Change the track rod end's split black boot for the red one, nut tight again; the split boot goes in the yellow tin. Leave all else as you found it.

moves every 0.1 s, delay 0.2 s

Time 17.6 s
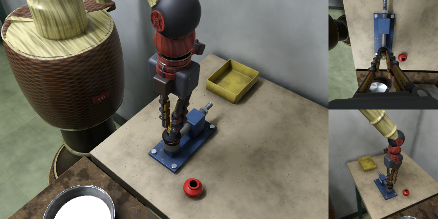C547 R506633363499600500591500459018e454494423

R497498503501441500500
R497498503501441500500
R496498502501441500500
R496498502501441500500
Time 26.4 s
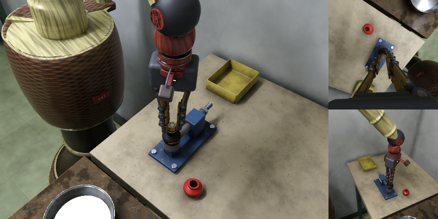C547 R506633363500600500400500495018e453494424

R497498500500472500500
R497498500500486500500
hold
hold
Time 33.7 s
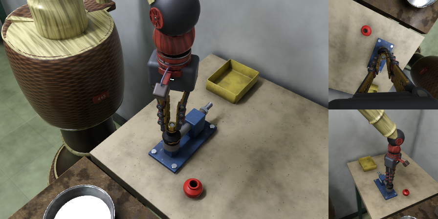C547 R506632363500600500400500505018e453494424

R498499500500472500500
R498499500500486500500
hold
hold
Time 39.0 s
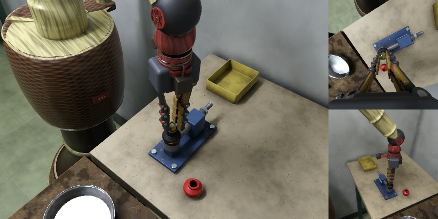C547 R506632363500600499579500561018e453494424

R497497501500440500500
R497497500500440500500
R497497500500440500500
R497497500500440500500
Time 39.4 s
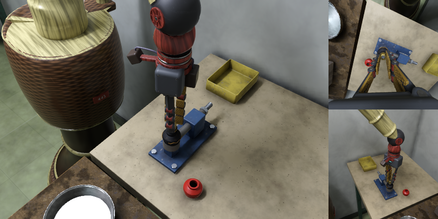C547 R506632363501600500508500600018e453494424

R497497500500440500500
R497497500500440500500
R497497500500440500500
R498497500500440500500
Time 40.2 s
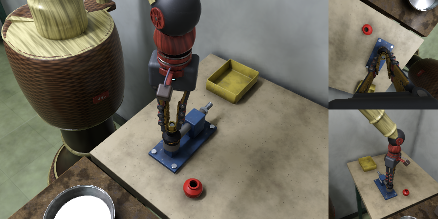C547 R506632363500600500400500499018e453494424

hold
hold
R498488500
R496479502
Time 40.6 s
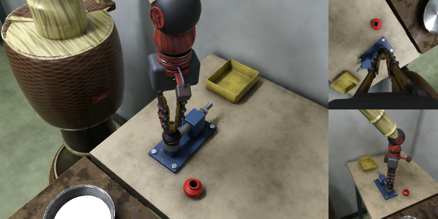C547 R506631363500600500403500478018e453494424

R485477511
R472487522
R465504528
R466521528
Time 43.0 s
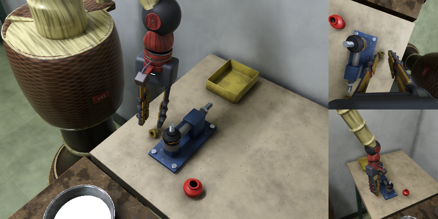C547 R494650381490598484409497542034e455497433

R503504503496514501500
R501502502497511500500
R500501501498507500500
hold
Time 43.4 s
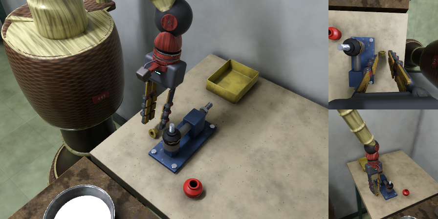C547 R496652383484597481421499562034e459499433

R499499500
hold
hold
R499504499
R498509498
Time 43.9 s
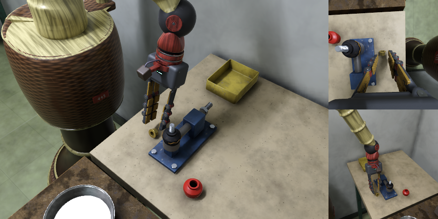C547 R497653383483597480424500565034e459500433

R497513497
R496512497500500500480
R497509498
R498505499
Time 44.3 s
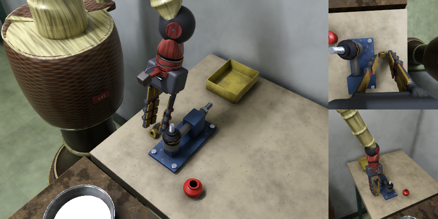C547 R496658382483597480424500565034e462503431

R498502500
hold
hold
hold
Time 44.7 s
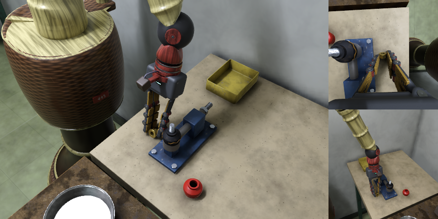C547 R496659381483597480424500565023e463504430

hold
R498494500503500498500
R497490501506500495500
R496488501510500491500
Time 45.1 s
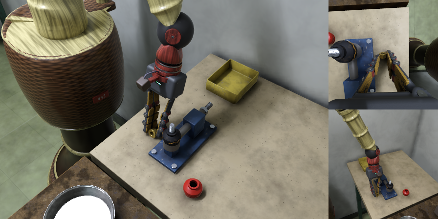C547 R496659381484597481424500565022e462503430

R495490501513500488500
R496492500515500487500
R496495500515500487500
R496497500515500487500
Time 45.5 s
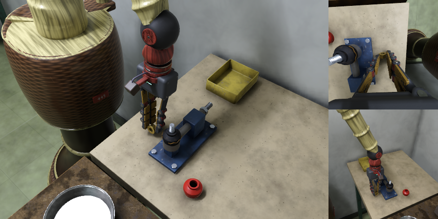C547 R494655382498600498424500565022e455499426

R496497500515500487500
R496497501515500487500
R496498500515500487500
R496499500515500487500
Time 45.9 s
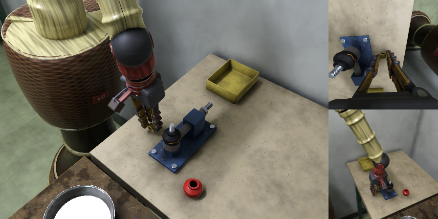C547 R493655382516597519424500565022e449500418

R495500500515500487500
R495500500514500487500
R495501501514500487500
R496501501515500487500
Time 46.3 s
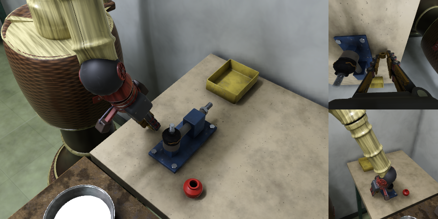C547 R491655381533586538424500565022e445507407

R496501501515500488500
R496501500513500489500
R497501501510500490500
R497500501507500493500
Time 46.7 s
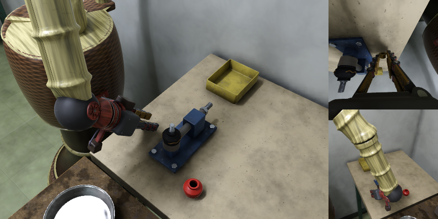C547 R490656381546570554424500565022e441517395

R498500502505500495500
hold
R500499502501500499500
hold
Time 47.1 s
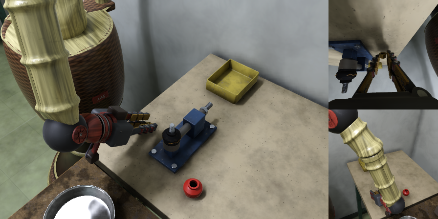C547 R489657381552562560424501565022e439522390

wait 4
R501499502
hold
hold
hold
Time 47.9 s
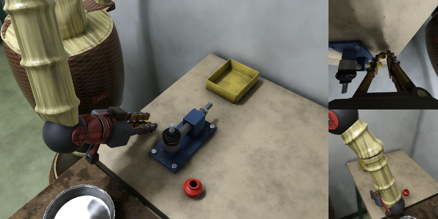C547 R489657382552562560424500565022e440522390

R500501501
R500503501
R500504501
R500502501500500500517
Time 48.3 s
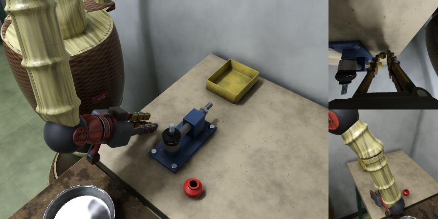C547 R489658382551562560424500565022e440523389

hold
R499499502
hold
R500499501
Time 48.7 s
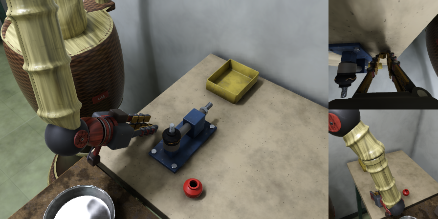C547 R489659382551561560424500565023e440523389

hold
hold
hold
hold
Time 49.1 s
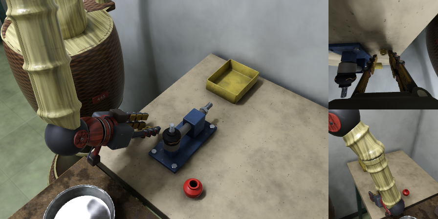C547 R490659382552561560424500565039e440523389

hold
R500490502496499503500
R500480502493498506526
R501469503489496509500
R502463504487494510500
R503459502485493511500
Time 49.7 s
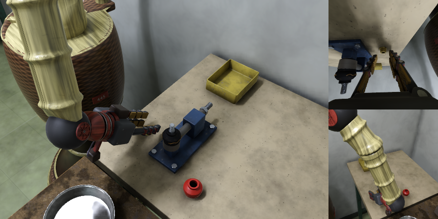C547 R490654382547568557423500564040e441514397

R503459502486492511500
R504459500486491510500
R505460497486491509500
R508462491485490509500
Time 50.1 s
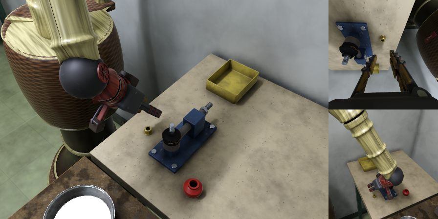C547 R491638383530584545417500556051e441498416

R511467486485490509500
R516474480484490508500
R518483476484490507500
R519491473484489506500
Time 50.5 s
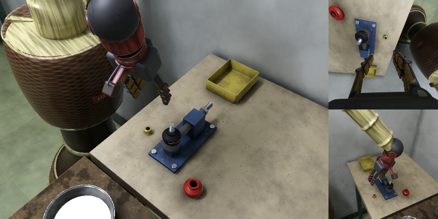C547 R495624378514595528410500544066e442491429

R519499472484489506500
R516510476486491504500
R512521481489493503500
R505530490
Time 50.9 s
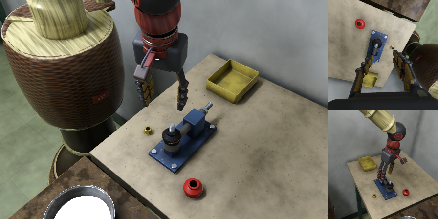C547 R503621367502600507404500529066e448492429

R501534496498499500500
R498533500
R498528501499500499471
R498521501
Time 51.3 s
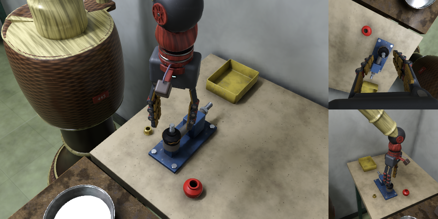C547 R506634363500600500403500525066e454497423

R498515501
R498508500
hold
hold
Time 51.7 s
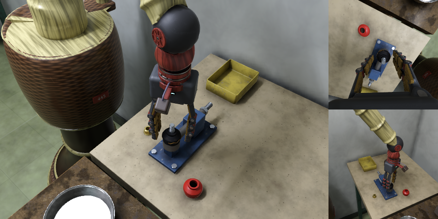C547 R506643363500600499403500525059e456500421

hold
hold
hold
hold
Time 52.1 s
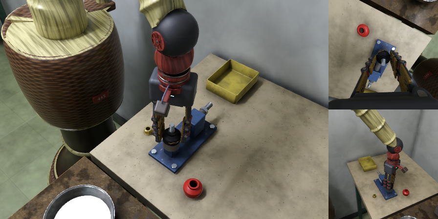C547 R506643363500600499403500525045e456500421

hold
R498498500
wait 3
R498488500
R498475500
R499460500
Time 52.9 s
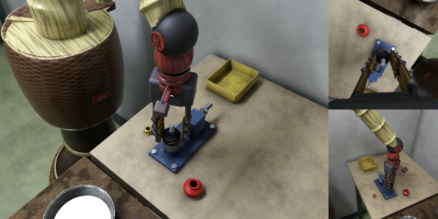C547 R506643363500600499403500525045e455500421

R500453503
R509459514501497500500
R519472527501494500500
R528491538501490501500
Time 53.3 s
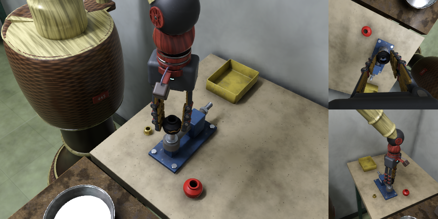C547 R506627364501600499403501525045e450493429

R532502542500487500500
R532511544501485500500
R531512543501485499500
R529513543501485499500
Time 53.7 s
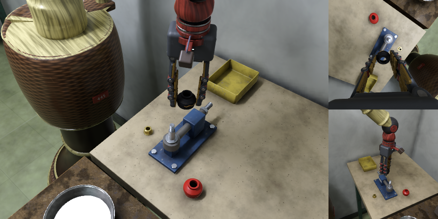C547 R518624379499600499400500510045e454492435

R529512543501485499500
R530512543501485499500
R531512543500485499500
R531512543500485499500
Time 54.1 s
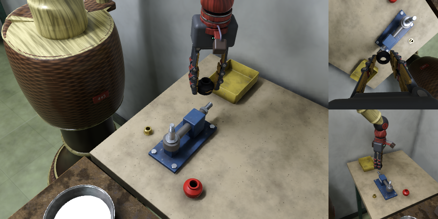C547 R531630397499600500401499489045e462494440

R531512543501485499500
R530513542501485499500
R529514540501485499500
R525514535501485499500
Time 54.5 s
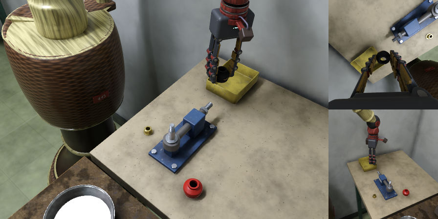C547 R544635415499600499405499468045e471498445

R520514528501486499500
R513514519501489499500
R507513511501492499500
R502507505500495499500
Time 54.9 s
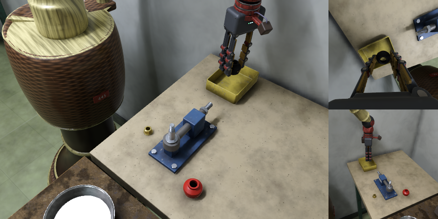C547 R555642428499600500414499450045e479503448

hold
hold
hold
R499510503
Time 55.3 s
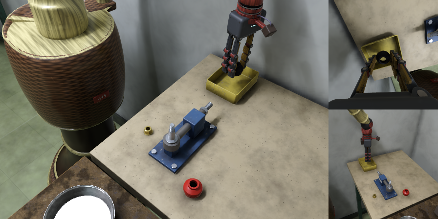C547 R556645430500600500417500444045e480504449

R499521505
R499527504
R500524501
R498519500
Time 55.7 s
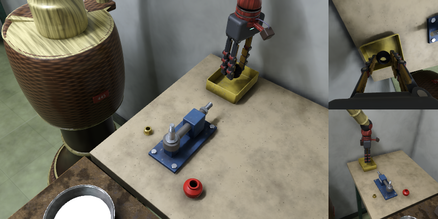C547 R556651431500600500417500445045e484507448

R498512500500500499515
R499504500
hold
hold
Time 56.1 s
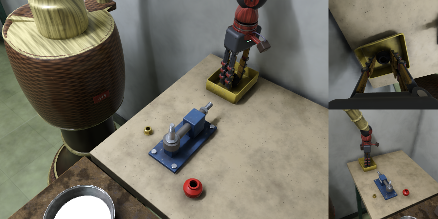C547 R556659431500600500417500444045e487511448

hold
hold
hold
hold
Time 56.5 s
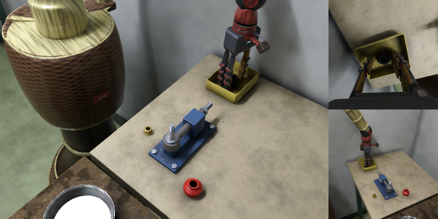C547 R556659431500600500417500444060e487511448

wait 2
R498486500
R498472500
R499456499
R496451496500500500512
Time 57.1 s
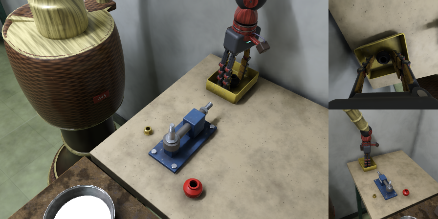C547 R556656431500600500417500444060e484508448

R490458480
R483472462501502501500
R479485450501503501500
R479489448500504500500
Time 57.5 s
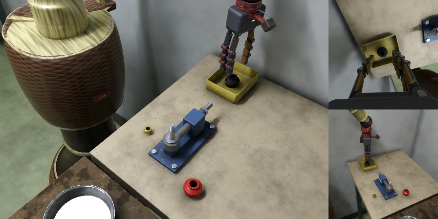C547 R554639426501600499417500445061e475500447

R478491449499504500500
R477492449499504500500
R477493449499504501500
R478493448499504501500
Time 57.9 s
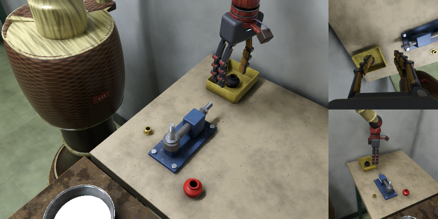C547 R545635405501600500414501449072e470498439

R478493448499504501500
R478493448499504500500
R478492449500504500500
R478492449500504500500
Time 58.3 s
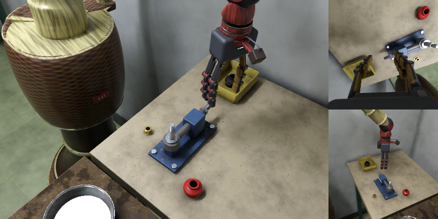C547 R537632384500600500411500454072e466499430

R478492448499504500500
R477493449499504500500
R478496449499504500500
R479500450499504500500
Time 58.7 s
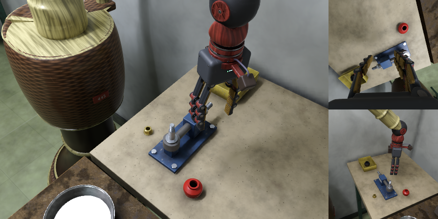C547 R528630362501600501409501460072e463501420

R480513455499504501500
R483525462499504501500
R488532475499504500500
R494532486499504500500
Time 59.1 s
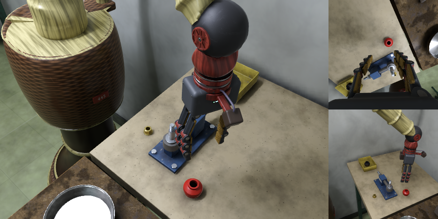C547 R520633343500600501406500465072e463507409

R497526496499504500500
R499518500
R499508501
hold
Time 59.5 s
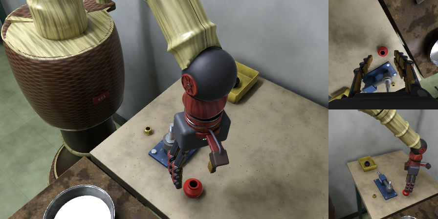C547 R518645337500600501405500470072e465513404

hold
hold
R500508500
R500517499
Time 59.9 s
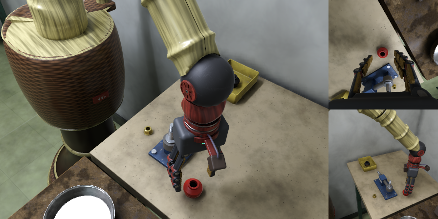C547 R518647337500600500405500470072e466513404

R500523500500501500500
R500522499499501500465
R499518501
R498513501
